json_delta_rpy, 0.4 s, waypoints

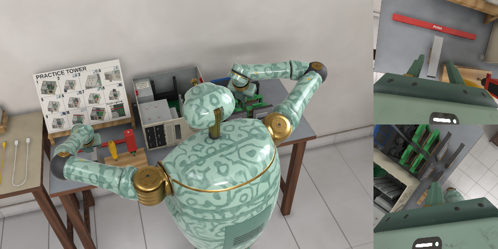R 386 -338 1080, 20 -28 -94, -82 -58 0, 0. L 612 329 919, 41 -12 -91, -26 -97 1, 56. Base. Camera -685 432 2238, 65 -29 -70, -46 -88 -6

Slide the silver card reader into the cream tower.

{"right": {"position": {"x": -0.1, "y": -0.2, "z": 0.0}}, "left": {"position": {"x": 11.7, "y": -1.9, "z": -69.5}, "rotation": {"roll": 1.0, "pitch": 0.5, "yaw": 1.0}}}
